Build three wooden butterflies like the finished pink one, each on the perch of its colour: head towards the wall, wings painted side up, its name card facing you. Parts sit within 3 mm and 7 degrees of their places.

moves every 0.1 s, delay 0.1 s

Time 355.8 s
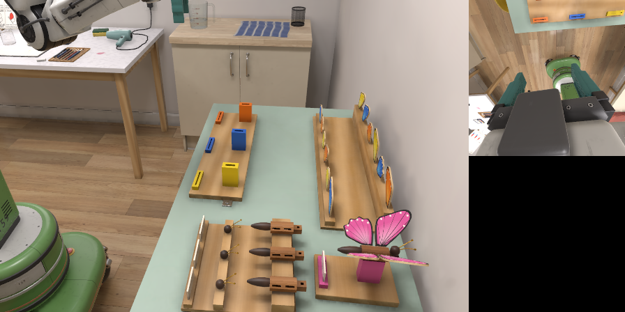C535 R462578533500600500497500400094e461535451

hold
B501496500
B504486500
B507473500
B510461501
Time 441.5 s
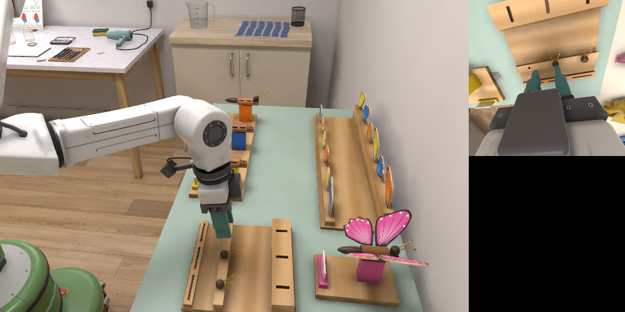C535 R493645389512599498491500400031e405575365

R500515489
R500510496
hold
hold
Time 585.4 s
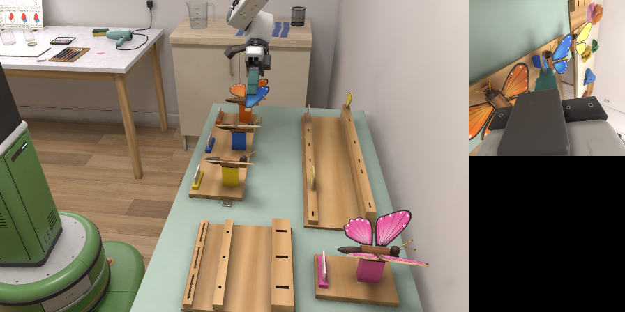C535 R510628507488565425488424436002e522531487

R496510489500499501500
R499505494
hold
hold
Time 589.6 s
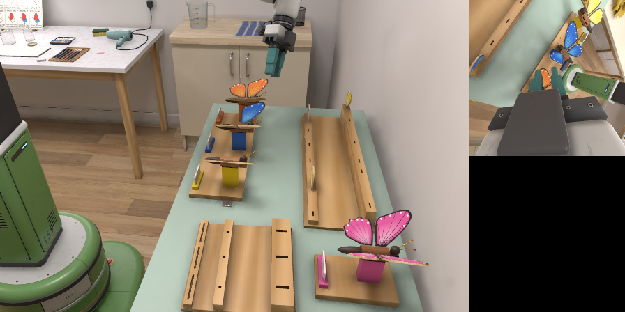C535 R527616517477582448434448446020e522519478

R518503507506515491500
R518506507506515491500
R518507507506515491500
R518509508507515491500
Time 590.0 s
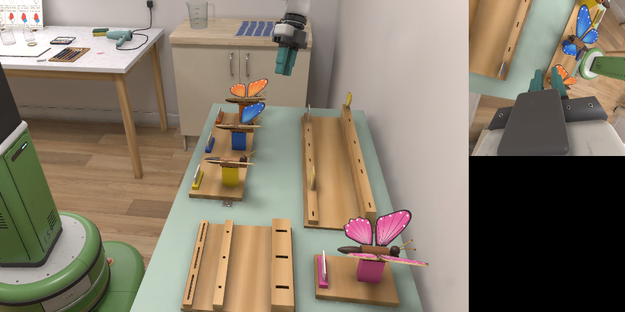C535 R535617520478589461417462459020e522519474

R519511508507515491500e500504493
R519513507506515491500e500505495
R519515507506515491500e500508495
R519517507506515491500e500511495
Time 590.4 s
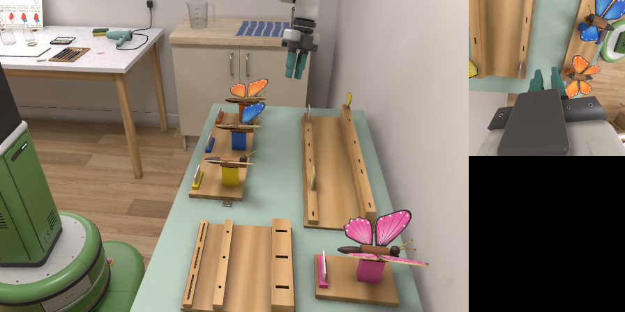C535 R543621523483595474405477477020e522521471

R519519507506515491500e500511497
R517518506506513492500
R513515504504510494500
R504515504503506497500
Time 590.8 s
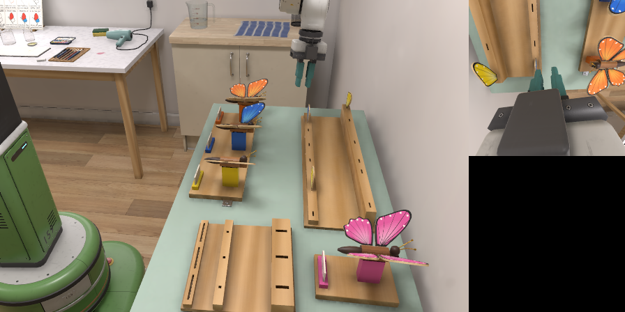C535 R551629526491598485401490497020e522526470

R503515505502505497500e500466540
R511514502503508495500e498447561
R519512502504509493500e496469551
R511519500503506497500e498502523
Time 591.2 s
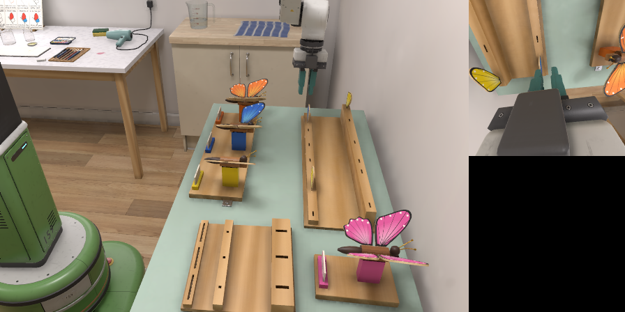C535 R555636528496599489400496507020e522517483

R505518500501503499500e500512509
R501511500
R501504500
hold
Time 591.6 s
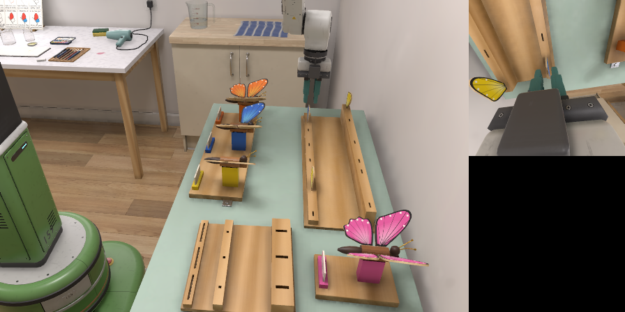C535 R558643527498600492401499514020e522519490

hold
R499499500
R499503500
R499511500
R499515500
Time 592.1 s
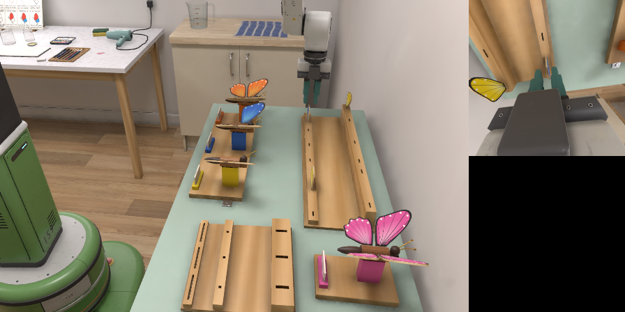C535 R558644527498600492401499513020e522520490

R499515500501500500500
R499511499
hold
hold
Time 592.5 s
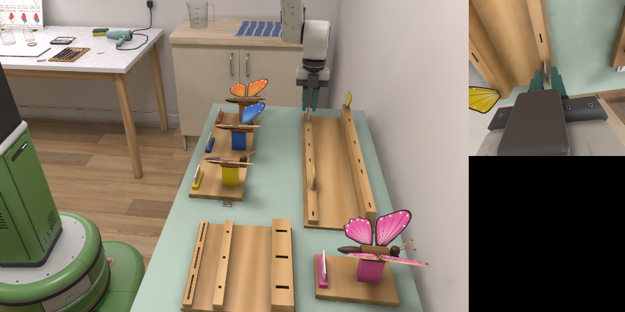C535 R558650527498600493401499513020e522525490

R500499500500500500480
hold
hold
hold
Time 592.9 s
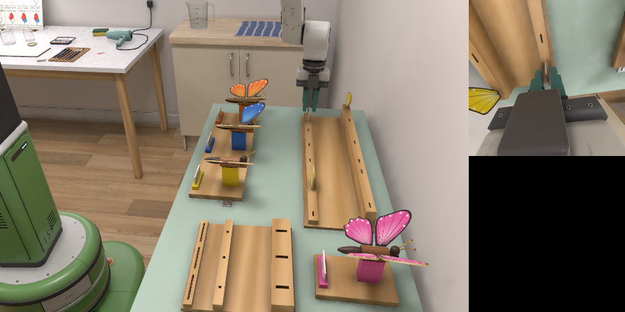C535 R558650527498600493401499513014e522525490

hold
hold
hold
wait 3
R500498499502498500500
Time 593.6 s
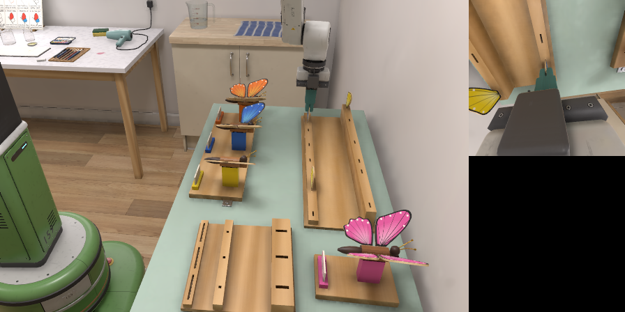C535 R558650527498600493401499513002e522525490

R499495499503497499500
R499489499503498499500
R499484499
R500487500
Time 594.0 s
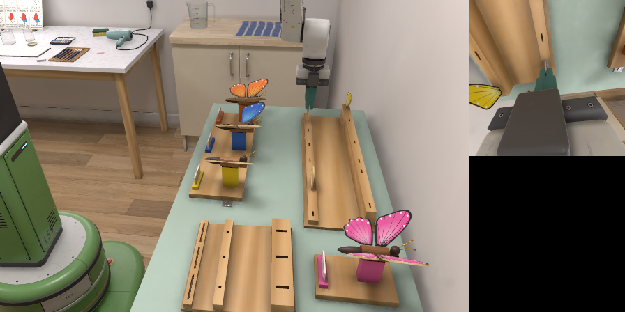C535 R557647527499600496401499510002e522522488

hold
hold
hold
R500492500
R499482500
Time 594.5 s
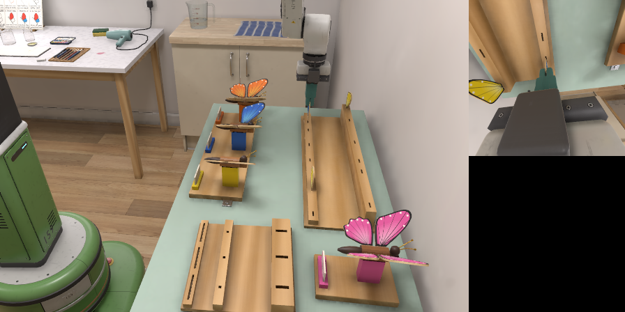C535 R557645527499600497401499510002e522520487

R498468500499499501500e499481486
R497458501499498501500e499479479
R495457500498496502500e498482475
R491462499497494504500e498488477
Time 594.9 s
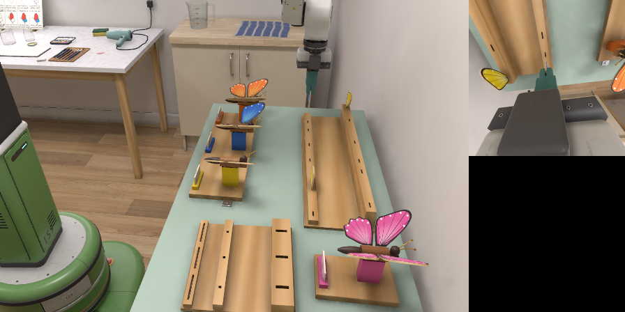C535 R557632527498600496400499509002e522512481

R486471498496491506500e498491486
R482477497496488507500
R478481496495486508500
R477482495494485508500
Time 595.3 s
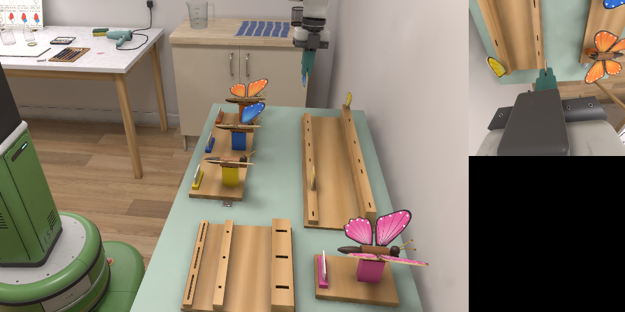C535 R551619526492599490400491496002e521507475

R476484494493484509500
R476486495493484509500e500501499
R476488494493484509500e501504499
R477490494493485509500
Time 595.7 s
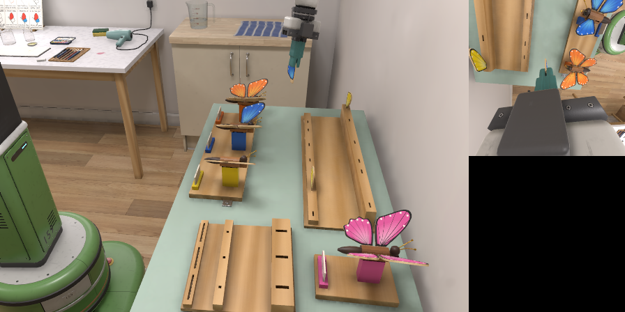C535 R541612524483596478406478474002e520504475

R477492495493484509500
R477495494493484509500
R477497494494484508500
R477499494494485508500
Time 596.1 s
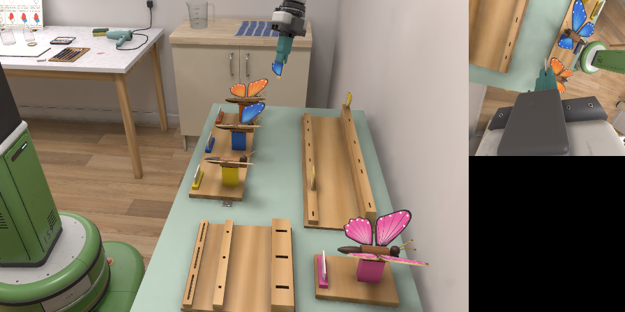C535 R531608522478591464418462456002e520505477

R477501495493485509500e500503514
R478503495493484509500e500504516
R478505494494484509500
R478507494494484509500
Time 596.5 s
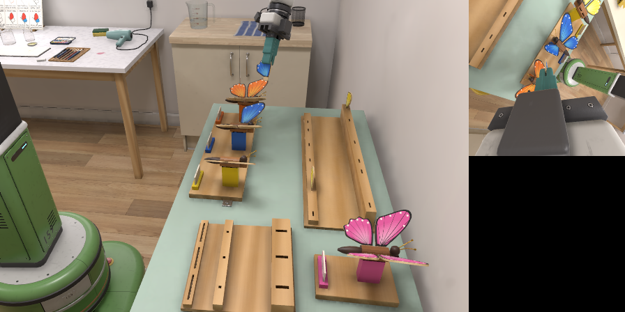C535 R521609519477584450436448443002e520506483

R478510495493484509500
R478512495493484508500
R479514494494485508500
R481515495494486508500
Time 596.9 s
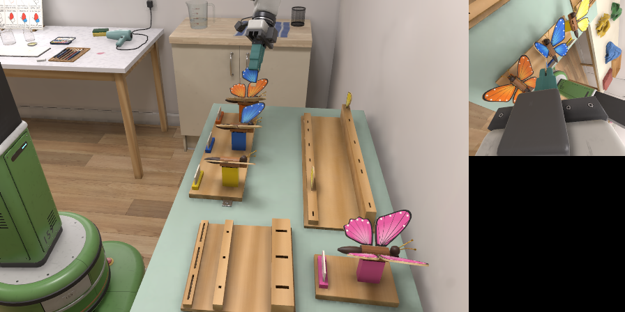C535 R512613517480575437459435436002e521512489

R484514496495488506500
R487512497496490505500e498510516
R490509498497493504500e498507513
R492508497498494503500e499509508
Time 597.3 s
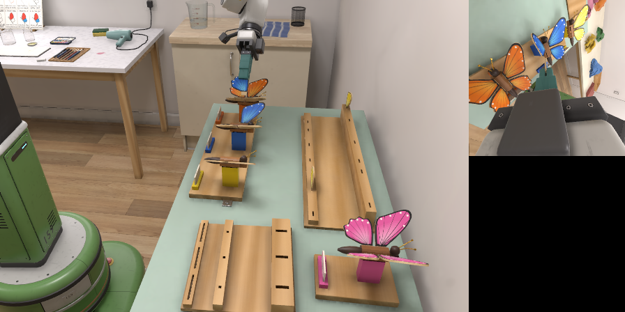C535 R505619515485568429478427435002e521518496

R491514491498494503500e501518500
R489521484498493504500
R490524479498495503500e503528485
R493522478499497501500
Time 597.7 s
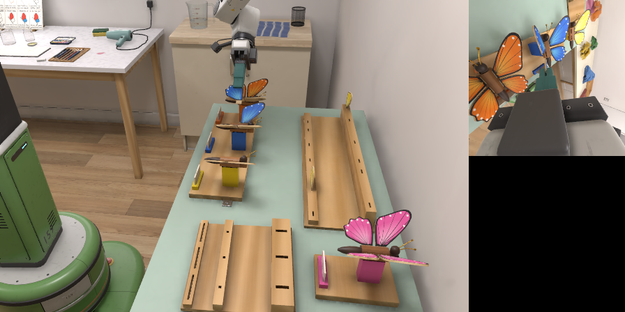C535 R501625511489565425489424436002e521525497

R496516481
R498510488500500500500
R499505494
hold
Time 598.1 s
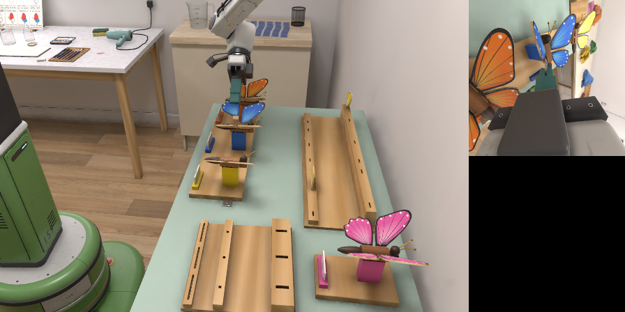C535 R498633504490564424491423436002e522532492

hold
hold
R500501498
R500502495e501506490
R499503494e501510485
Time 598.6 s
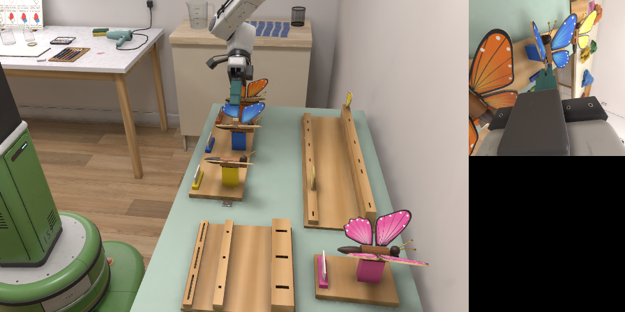C535 R498633503490564424491423436002e522533491

R499504494e500511488
R499504496e500507493
R499504496
R500503497497500501500
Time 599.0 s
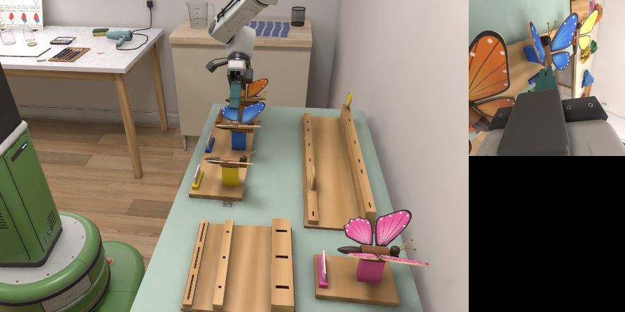C535 R498635501489564424491423436002e522537486

R500503499495501501500
R500502500496500501500
hold
R499500499500500500500
